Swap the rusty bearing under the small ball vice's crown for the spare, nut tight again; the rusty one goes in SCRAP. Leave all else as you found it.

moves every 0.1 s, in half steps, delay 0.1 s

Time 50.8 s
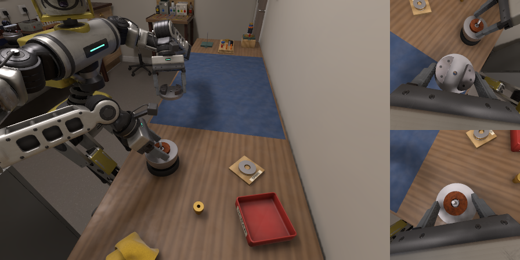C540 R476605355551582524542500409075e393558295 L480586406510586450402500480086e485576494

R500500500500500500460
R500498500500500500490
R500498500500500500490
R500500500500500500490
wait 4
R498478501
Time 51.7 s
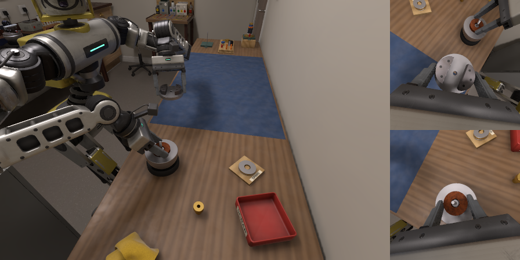C540 R476605355551583524542500409055e393558295 L480586406510586450402500480086e485576494

R498456501e502484499
R500442500e504480500
R503442498e507482500
R521452488500506500500e513490499
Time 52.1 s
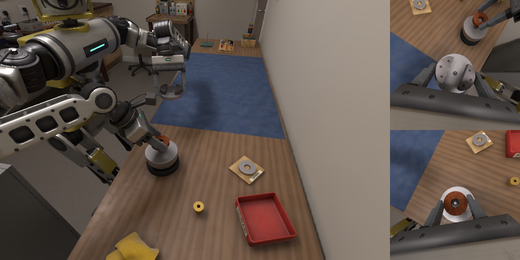C540 R476596355551583524542500409055e393555295 L480586406510586450402500480086e485576495

R542468473500512500500e524496502
R571488455500520500500e540500504
R594502439499528498500
R605510430499530498500
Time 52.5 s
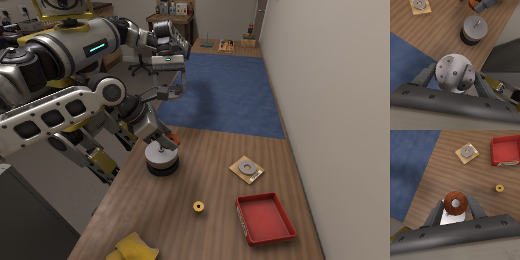C540 R490591346554583516529500404055e402555296 L480586406510586450402500480086e485576494

R607514429499530498500
R607518429499532498500
R607520429499532498500
R606518427499532498500
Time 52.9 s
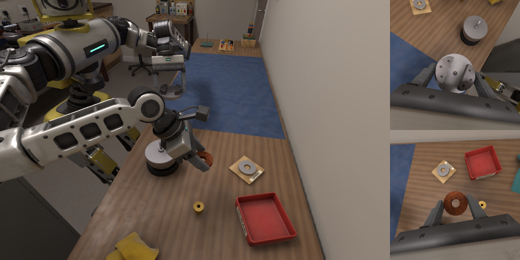C540 R513595331556583504506500400055e416558301 L480586406510586450402500480086e485576494

R606518427499532498500
R606518427499532498500
R605520430499530498500
R593524437499528498500
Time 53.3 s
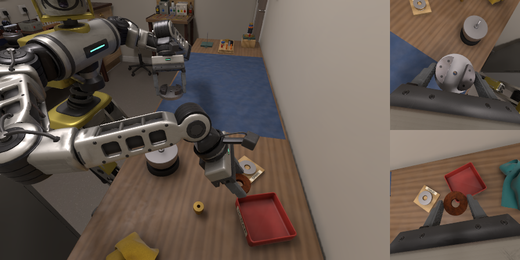C540 R533599317555583493486500401055e429559307 L480586406510586450402500480086e485576494

R574528448499522498500
R546530468497514499500
R523528484497508499500
R508520493
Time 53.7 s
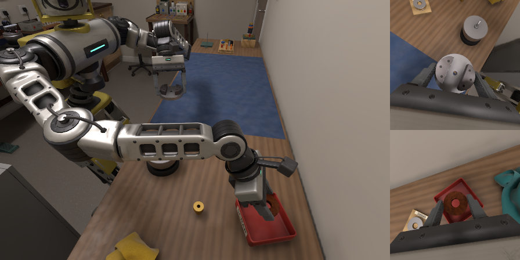C540 R546605308554583485473500404055e444560320 L480586406510586450402500480086e485576494

hold
hold
hold
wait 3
R503504498500512496500
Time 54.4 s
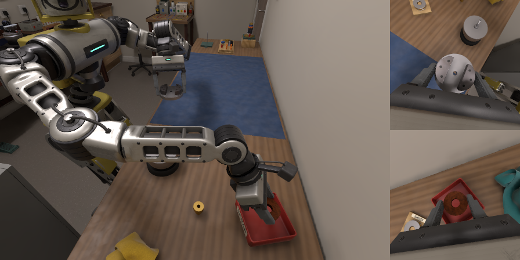C540 R547607308554583484472500404055e445561322 L480586406510586450402500480086e485576494

R507512496499526494500
R510520497498534492500
R509524495498538492500
R507536496499528494500
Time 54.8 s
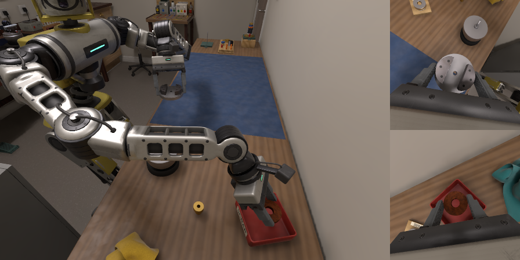C540 R548610307553580473454500411055e448562326 L480586406510586450402500480086e485576494

R502544496498514497500
R499542498
R500532500500502500500
R500516500
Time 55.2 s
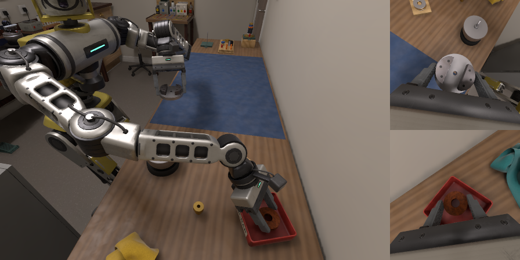C540 R549618306552579467446501416055e449565328 L480586406510586450402500480086e485576494

hold
hold
hold
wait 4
R498498501500500500510
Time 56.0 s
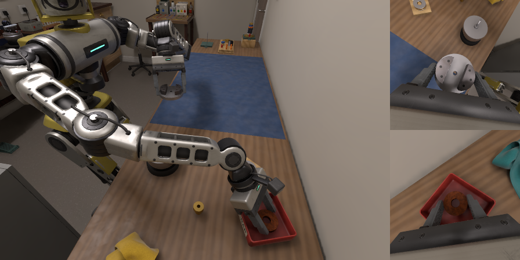C540 R549620306552579467445501416055e449566330 L480586406510586450402500480086e485576494

R498498501500500500509
hold
hold
R500490500
R500472500
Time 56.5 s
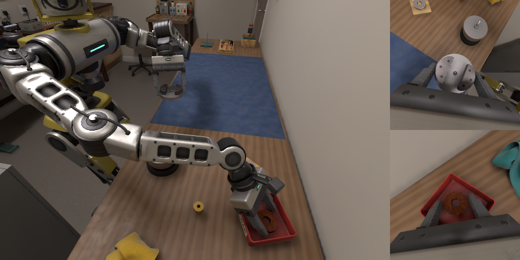C540 R549620306552579467445500416064e449566329 L480586406510586450402500480086e485576494

R500456500
R498450501
R498452515500492500503
R496458544500482504500
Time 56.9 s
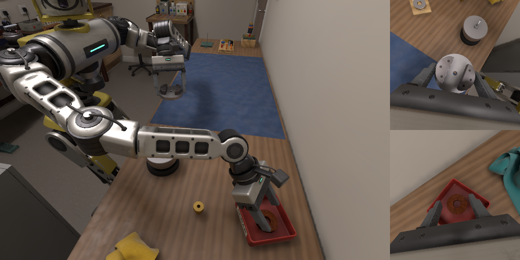C540 R549612306552579467445500416064e449563327 L480586406510586450402500480086e485576494

R494466576501470506503
R494472602502458508500
R492480615502452511504e498488497
R489486618503450512500e506490506
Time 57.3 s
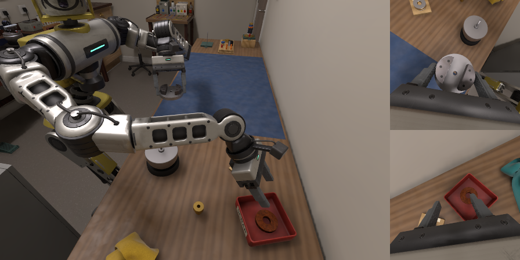C540 R548604324555582481468499405074e447559324 L480586406510586450402500480086e485576494

R490496611503454510500e508494509
R490506592502462508500
R494514564501472506500
R495524534502484503500
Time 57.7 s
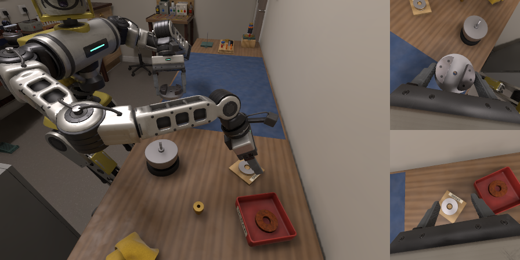C540 R546603344552585497496499400074e448559325 L480586406510586450402500480086e485576495

R497522511
hold
hold
hold
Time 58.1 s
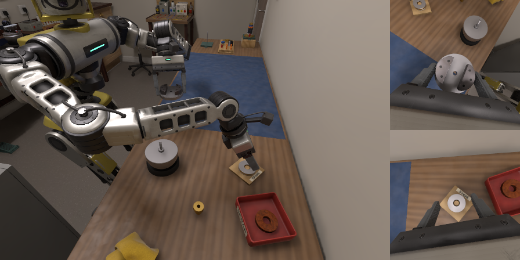C540 R546607348551586502503500400074e448561326 L480586406510586450402500480086e485576495

hold
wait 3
R500516500
R501532502
R499546503
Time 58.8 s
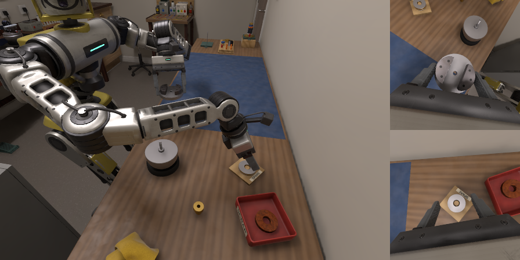C540 R546609348551586502503500400074e448562327 L480586406510586450402500480086e485576495

R499550503498498501500
R499542503
R499528503500500500500
R500512500
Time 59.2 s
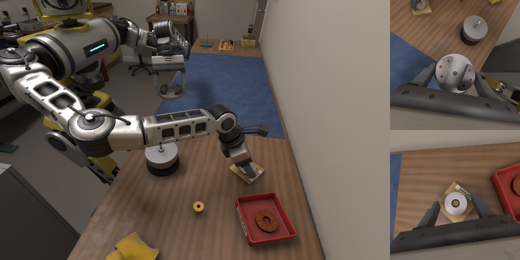C540 R546619349551586501504499400074e449566328 L480586406510586450402500480086e485576495

hold
hold
R500500500500500500460
R500500500500500500460
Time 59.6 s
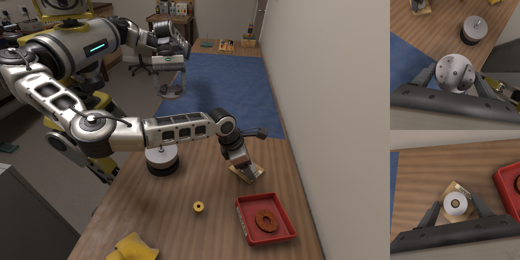C540 R546620349551586501504500400074e449566328 L480586406510586450402500480086e485576495

R498498501500500500460
R497498499500500500490
R499498498500500500490
R500498500500500500490
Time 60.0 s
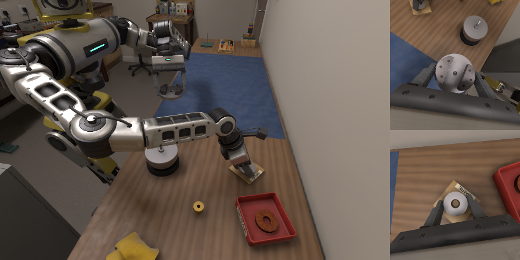C540 R546620349551586502504500400055e448566328 L480586406510586450402500480086e485576495

hold
hold
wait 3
R500478500
R496458500
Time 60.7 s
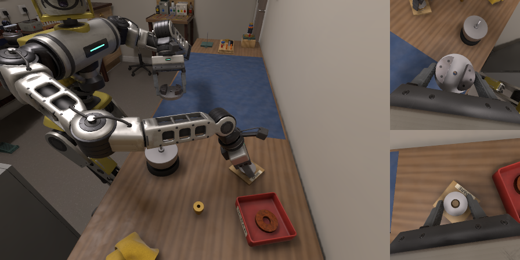C540 R546620349551586502504500400055e449566328 L480586406510586450402500480086e485576495

R473444502500496500500
R444444503500490500500
R411448507502484499500
R390452510503482501500
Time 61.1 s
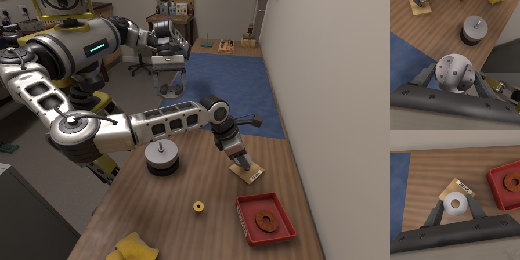C540 R535607350551586505510500401055e441562318 L480586406510586450402500480086e485576495

R378454510501480502500
R374456512500480500500
R373458511501480502500
R373460511501478502500
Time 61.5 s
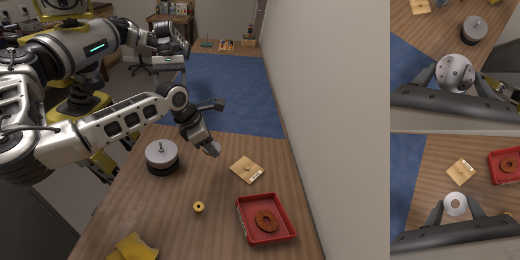C540 R509598352550586512524500403055e423558304 L480586406510586450402500480086e485576495

R374460512501478502500
R377466513501480502500
R391480509499482503500
R412496509500484500500
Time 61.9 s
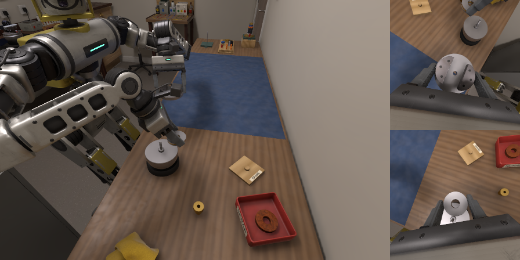C540 R484591354547586519538500407055e404555297 L480586406510586450402500480086e485576495

R443514506500490500500
R472524503
R492520502501498502500
hold
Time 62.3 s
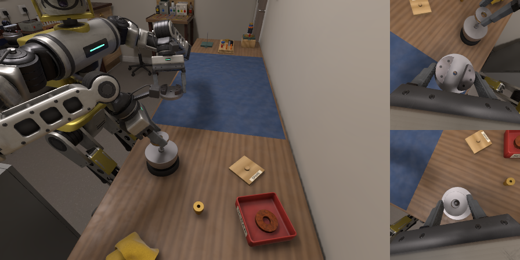C540 R476595355546586521542500409055e398555295 L480586406510586450402500480086e485576495

hold
hold
R499498498
hold
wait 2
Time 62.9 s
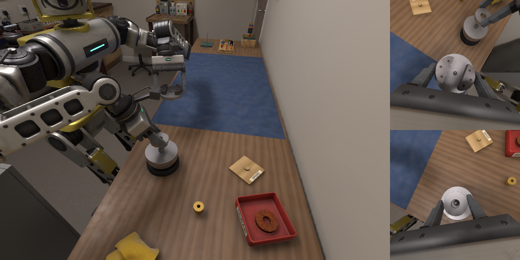C540 R476595355546586522542500409055e397555295 L480586406510586450402500480086e485576495

R501500502
R501504502
R500516500
R498526501e497500499
R498530501
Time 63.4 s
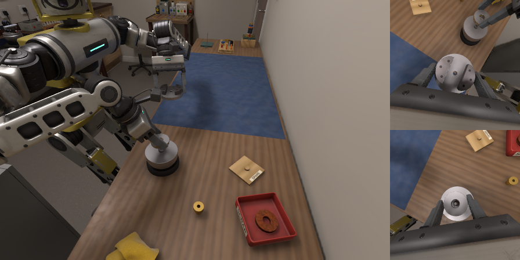C540 R476597355546586522542500409055e398556296 L480586406510586450402500480086e485576495

R500530500
R499528498
R500520500
R498516501
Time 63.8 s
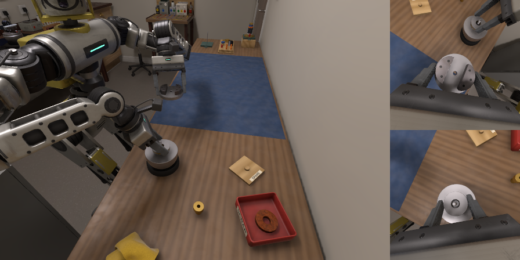C540 R476603355546586522542500409055e397557296 L480586406510586450402500480086e485576494

R498512501
hold
hold
R500502500500500500517
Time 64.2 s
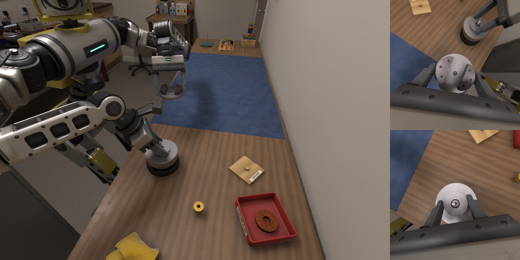C540 R476605355546586522542500409055e397557296 L480586406510586450402500480086e485576494

hold
hold
hold
R498496501
R500480500
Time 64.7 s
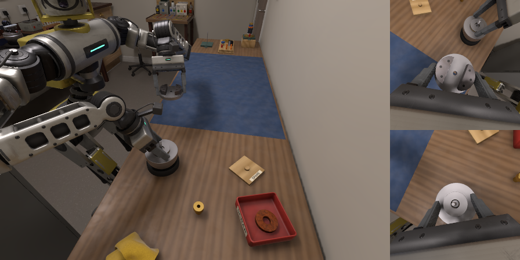C540 R476606355546586522542500409072e397558296 L480586406510586450402500480086e485576494

R500460500
R498448501
R501448497498498501497 L499496498
R510458485495492503497 L497496479
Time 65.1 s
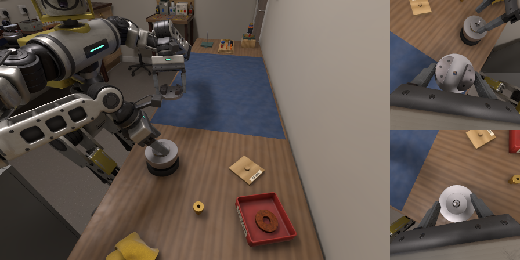C540 R476597355546586522542500409072e398555295 L480586406510586450402500480086e485576494

R524472469491484508495 L495498454500502500500
R540492443484472516500 L495500421500504500500
R553506421478460522493 L493502399500504500500
R562518409475454524500 L491502384500504500500
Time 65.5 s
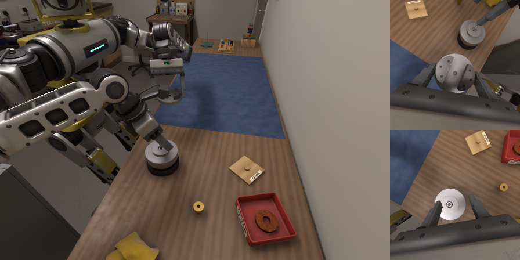C540 R483593346535592520556497417057e406554297 L479587393509586450402500481086e487576479

R563522406472452524494 L490502382497506499500
R564526405472452524500e582490532 L490504382497506499500e487496396
R563528406474454523496 L490506387497504499500e481492402
R554532416476460519500 L491512400499504498500
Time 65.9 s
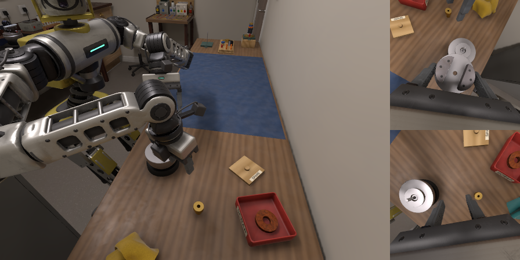C540 R496597326512599511582497442047e423553303 L477589368507586450401499485086e485574457

R544536434480468517500 L495516421499504498500
R528534457485480509500 L495520454
R513530478490490503500 L498522480
R504520491 L500512496
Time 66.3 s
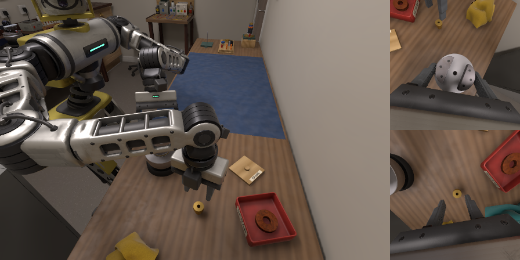C540 R504604315500600501591500459047e432553309 L476593354507586450401500487086e482573448

L499500498
hold
hold
R498500501500500500500
hold
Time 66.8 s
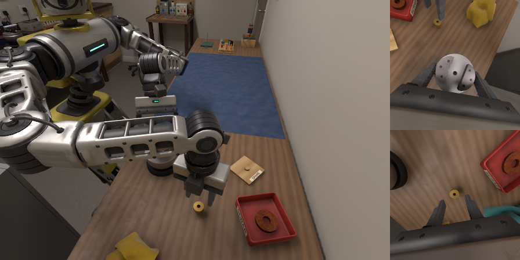C540 R504606314500600500592500461047e432554309 L475596353507586449401500487086e482574448

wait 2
L499496503498502501500
L499500503
L501504502
L501512502
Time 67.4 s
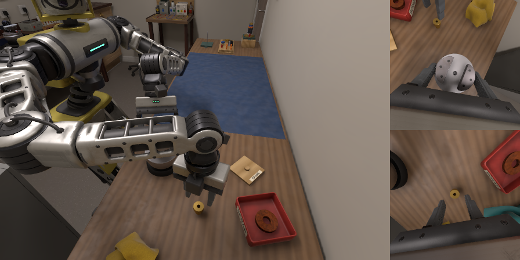C540 R504606314500600500592500461047e432554309 L475597353506586449401500488086e482575449

L499526503
L499538503
L501528502
L501514502
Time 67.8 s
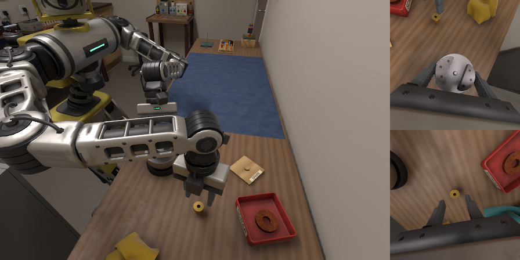C540 R504606314500600499592500461047e432554309 L475602354506585448401500488086e481577450

L501508502
hold
hold
hold
R500528500
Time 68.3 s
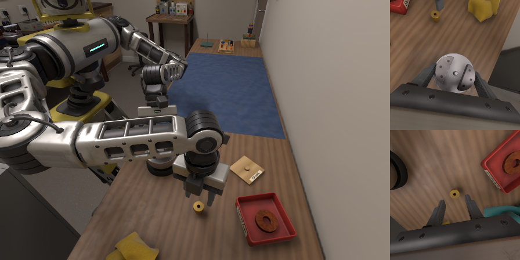C540 R504606314500600500592500461047e432554309 L475604353506586449401500488086e481578450

R500554500
R498562501
R498548501
R500526500502500499500
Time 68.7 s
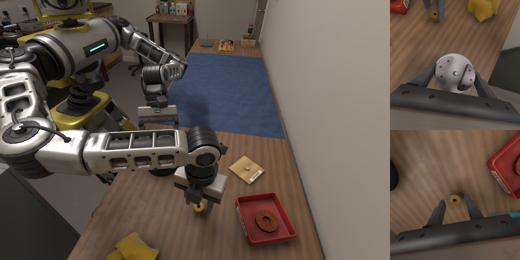C540 R504618314500600500592500461047e432558310 L475604353506586449401500488086e481578450

R500508500
hold
R498498501500500500460
R500498500498500501460
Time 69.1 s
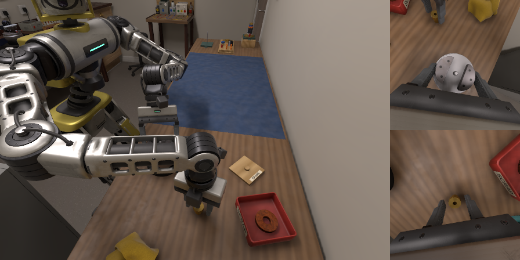C540 R504619314500600501592500461047e432559310 L475604353506586449401500488086e481578450

R500498500500500500462
hold
hold
hold
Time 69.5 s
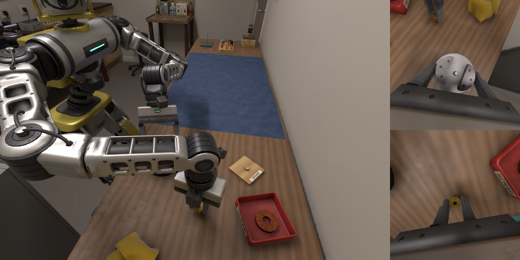C540 R504619314500600501592500461027e432559310 L475604353506586449401500488086e481578450

L500500500500500500524
hold
R500500500
hold
L498492501
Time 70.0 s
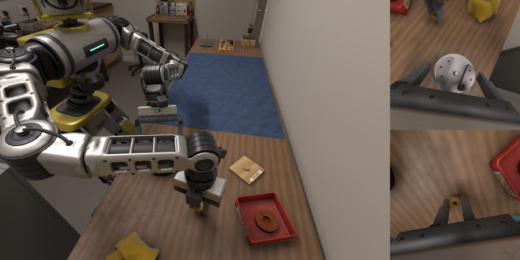C540 R504619314500600501592500461027e432559310 L476604353506586449401500488110e481578450

L498474501
L500456500
L500448500
R500488500 L501442509
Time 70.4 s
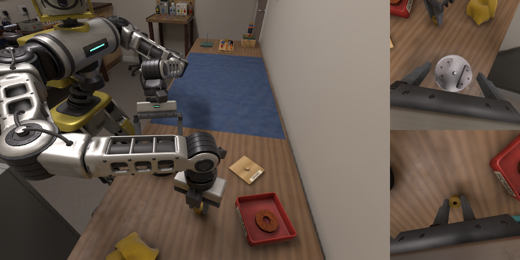C540 R504619314500600501592500461027e432559310 L475599354506586449401500488110e482576449

R500468500 L501440525503498501500
R493448511500496500500 L505446551
R480438528498486501500 L506460580503498501500e519498551
R464434552498474501500 L508478603504496500500
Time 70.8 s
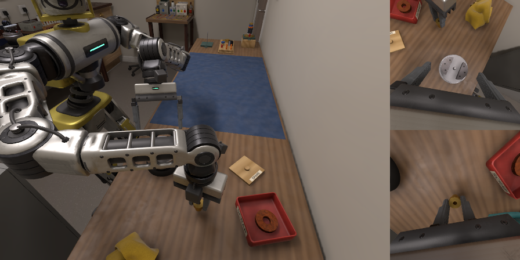C540 R504613315500600501592500462027e432557309 L476587359506586450401500487110e484570451

R449432575500462500500 L507496612505496501500
R438432586500456500500 L506506615505496501500
R432434592501454502500 L507510617507496500500
R433440594501452502500 L508510610507496500500
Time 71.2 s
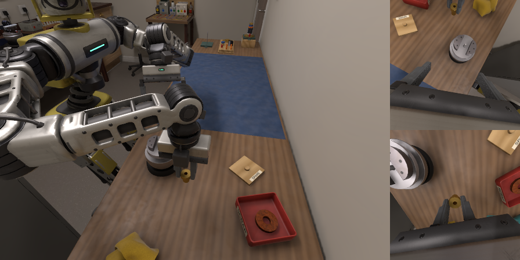C540 R492597331501600499600499490027e425551304 L478584385508588453401500484110e488573474

R433444594501452502500 L507510596505496501500
R438460584501456502500 L504510577504496502500
R449484570501464502500 L504506554
R464510549501474502500 L502504531503498501500
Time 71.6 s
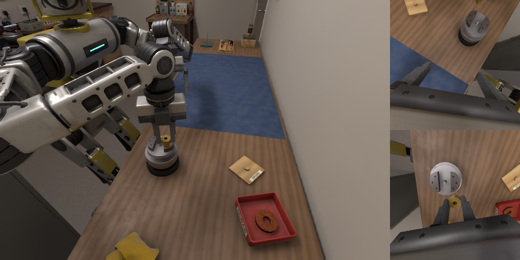C540 R480587348501600499598499520027e425548304 L479586402509589455402500481110e487574487

R483526526501486502500 L501502513
R493528509e499506498
Re497500499 Le499504494
hold
